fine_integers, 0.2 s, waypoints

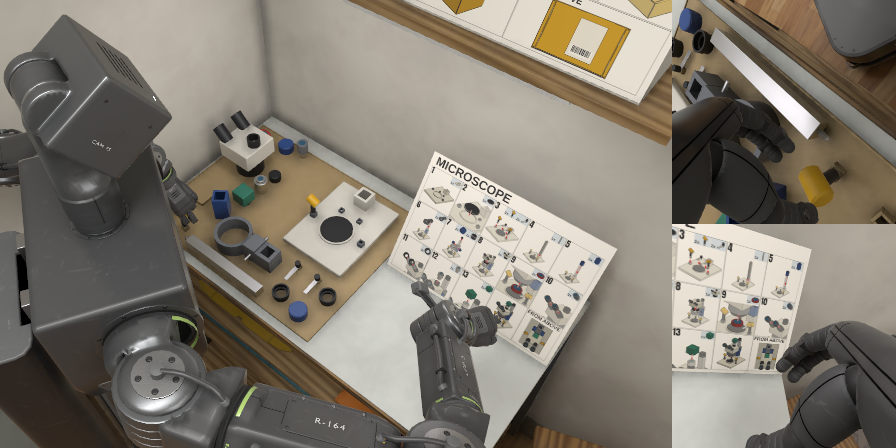R 551 -92 270, 0 31 -95, 100 -1 0, 55, tips 13 6 104, 20 73 105, 5 73 106, -8 34 55, -18 32 50. L 136 500 97, 3 48 -88, -44 80 42, 43, tips 13 -12 105, 20 -67 106, 6 -68 105, -9 -34 56, -18 -33 50. Base. Camera 149 -554 1278, 21 59 -78, 94 -34 0
55061,-9185,26977,-20591,-20429,-3308,5455,1288,573,10427,1963,7284,10523,489,7292,10558,-802,3431,5528,-1760,3238,5040,13551,50026,9683,-6425,28416,7104,4287,1256,-1180,10461,1999,-6696,10553,555,-6757,10492,-855,-3365,5551,-1812,-3310,4977,0,0,0

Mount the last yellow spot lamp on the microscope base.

54996,-9158,27017,-20648,-20394,-3372,5464,1303,549,10419,1952,7258,10524,486,7284,10558,-804,3433,5527,-1785,3288,4988,13722,50496,8183,-6451,28410,7100,4258,1269,-1185,10459,1996,-6671,10552,543,-6704,10488,-859,-3369,5468,-1788,-3322,4908,2,-6,-2
